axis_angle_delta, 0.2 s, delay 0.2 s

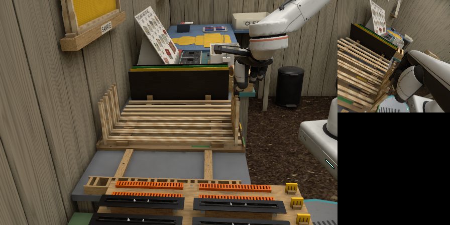R 426 -67 166, 7 -24 -97, -21 -95 22, 0, tips 30 62 114, 25 67 177, 8 62 105, -14 57 94, -31 55 84. Base. Camera 703 847 537, -5 -91 -42, -100 8 -5

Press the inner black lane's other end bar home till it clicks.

position: 0.0 -0.3 0.8; rotation: 0.63 0.77 0.10 0.6; thumb: 0.1 0.0 0.0; index: -0.1 0.2 0.1; middle: 0.0 0.0 0.1; ring: 0.0 0.0 0.0; little: 0.0 0.0 0.0
base: 0.0 0.0 0.0
